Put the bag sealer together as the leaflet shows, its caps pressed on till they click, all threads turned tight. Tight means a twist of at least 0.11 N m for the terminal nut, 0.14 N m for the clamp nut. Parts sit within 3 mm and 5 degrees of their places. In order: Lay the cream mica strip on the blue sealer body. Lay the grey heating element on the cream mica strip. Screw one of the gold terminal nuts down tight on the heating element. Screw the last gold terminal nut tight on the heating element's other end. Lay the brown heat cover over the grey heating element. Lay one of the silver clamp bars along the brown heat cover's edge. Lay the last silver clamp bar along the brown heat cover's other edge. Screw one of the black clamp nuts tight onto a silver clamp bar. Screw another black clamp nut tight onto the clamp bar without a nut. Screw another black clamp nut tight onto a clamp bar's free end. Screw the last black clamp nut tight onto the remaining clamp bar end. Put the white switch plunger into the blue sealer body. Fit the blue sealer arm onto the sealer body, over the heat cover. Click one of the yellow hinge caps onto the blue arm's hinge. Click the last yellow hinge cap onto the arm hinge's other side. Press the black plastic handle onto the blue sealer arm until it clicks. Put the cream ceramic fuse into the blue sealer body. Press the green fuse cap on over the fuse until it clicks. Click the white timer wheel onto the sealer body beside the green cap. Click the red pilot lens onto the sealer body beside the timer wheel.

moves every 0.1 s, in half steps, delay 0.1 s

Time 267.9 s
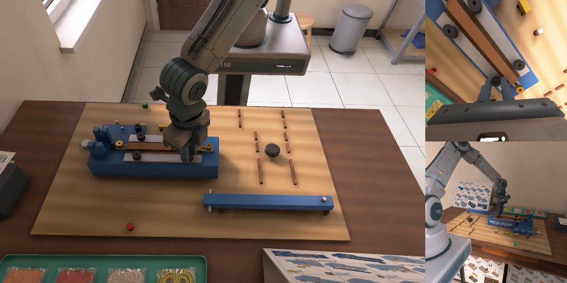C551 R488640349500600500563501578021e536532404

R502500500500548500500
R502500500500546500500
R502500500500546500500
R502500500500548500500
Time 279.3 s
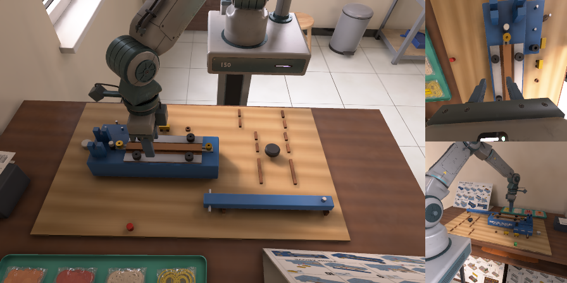C551 R472631347499600499499501600044e522528407

R618516465e568506491
R618518465
R620518464
R618516463
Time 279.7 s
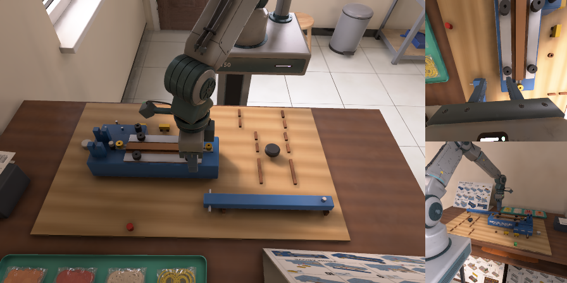C551 R498635340500600499499501600044e536530406

R618516465
R618518465
R618518465
R614516465
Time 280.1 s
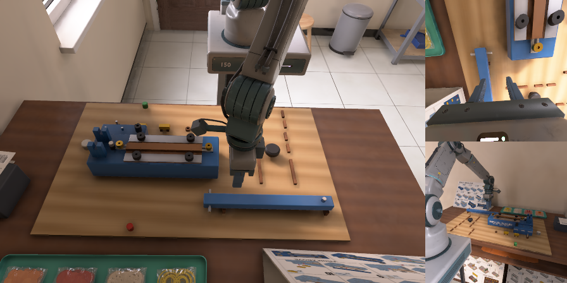C551 R523638333500600499499501600044e548534404

R608516467
R591514472
R569510479
R541504488
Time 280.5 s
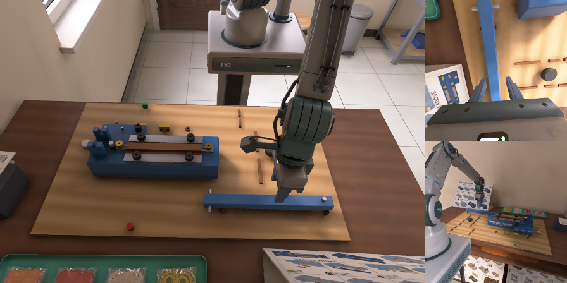C551 R544642327500600499499501600044e557540403

R518502495
hold
hold
hold
